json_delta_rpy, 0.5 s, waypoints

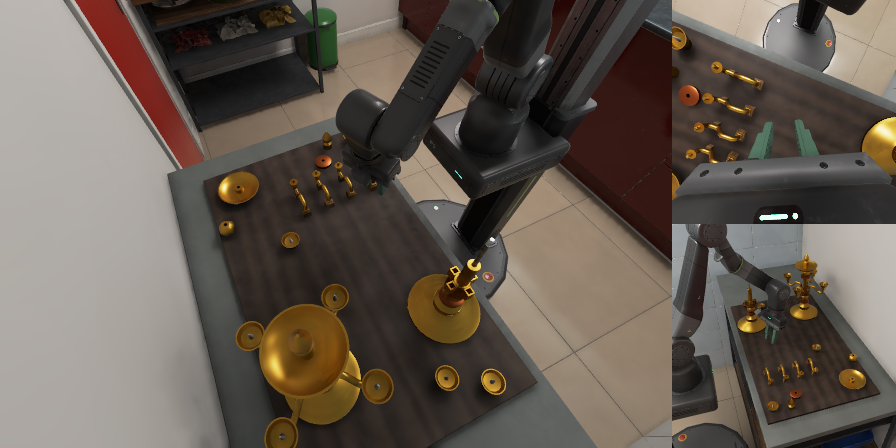R 439 69 999, -20 -9 -98, -46 89 1, 30. Base. Camera 686 476 1581, -18 -51 -84, -92 40 -4

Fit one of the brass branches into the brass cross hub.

{"arm": {"position": {"x": 12.1, "y": -64.2, "z": -20.3}, "rotation": {"roll": 4.8, "pitch": -9.9, "yaw": 34.4}, "grip": 0.27}, "base": {"forward": 0.2, "left": -0.1, "turn_left": 0.0}}
